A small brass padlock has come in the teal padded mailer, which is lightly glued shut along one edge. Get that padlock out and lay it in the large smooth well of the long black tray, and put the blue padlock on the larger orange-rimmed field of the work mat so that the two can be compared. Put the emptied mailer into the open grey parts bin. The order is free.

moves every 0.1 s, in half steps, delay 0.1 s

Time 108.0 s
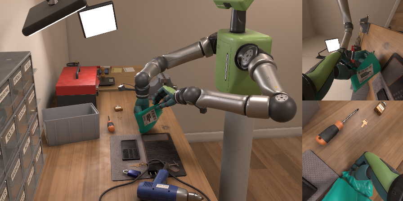C519 R489667638519580443475560576000t514540625i517551625m506545562r490543556l478542551e510613726 L508630612428565525498534406000t515458625i523447627m505446627r487453622l472451610e610602529

R500500503498504499500 L503488519489506505500
L505490518489506505500
R500500500497502500500 L505492518489504505500
L505492518489504505500
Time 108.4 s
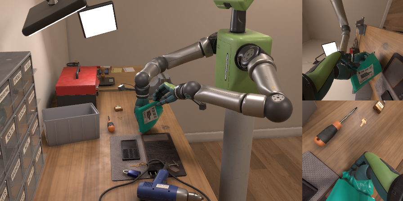C519 R489667638518580442477561576000t514540625i517551625m506545562r490543556l478542551e510614727 L509628615427564523494527404000t515458625i523447627m505446627r487453622l472451610e607602529

R500500500500502500500 L505492518489504505500
R500500500500502500500 L505494518489504505500
L504494515491502503500
R500500500498502499500 L504494515491502503500
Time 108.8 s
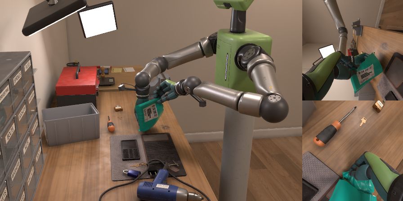C519 R489667638517579441478561576000t514540625i517551625m506545562r490543556l478542551e510614727 L510627619425563519490518402000t515458625i523447627m505446627r487453622l472451610e603602529

L504494515491502503500
L504496515492502501500
L505496513492502501500
L503496509
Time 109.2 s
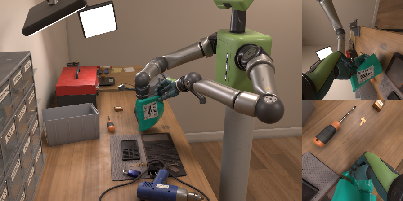C519 R489667638517579441479562576000t514540625i517551625m506545562r490543556l478542551e510614727 L510626622424563516489512401000t515458625i523447627m505446627r487453622l472451610e601603530

hold
hold
hold
hold
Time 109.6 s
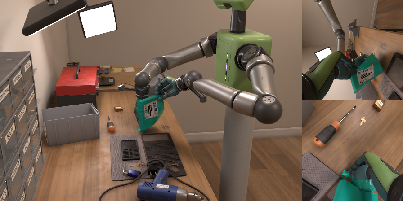C519 R489667638517579441479562576000t513541625i517551625m506545562r490543556l478542551e510614727 L511625623424563516488511401000t515458625i523447627m505446627r487453622l472451610e600604530

L500500500499500502500
hold
R502500501 L502498501
R500502503 L500494503
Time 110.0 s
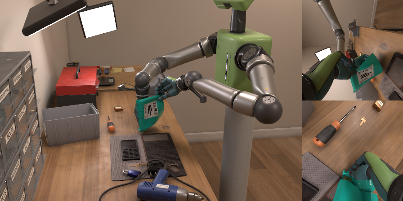C519 R489667638517579441479562576000t513541625i517551625m506545562r490543556l478542551e510614728 L511625623424563515488510401000t515458625i523447627m505446627r487453622l472451610e600604530

R501502506 L500490503497500500500
R501502506 L500492503
Rt504524490i503479490m500500501r500499501l500500501 L501494506497500500500
R500500503t502504497i500500498m500499505r500500503 L501496506497500500500
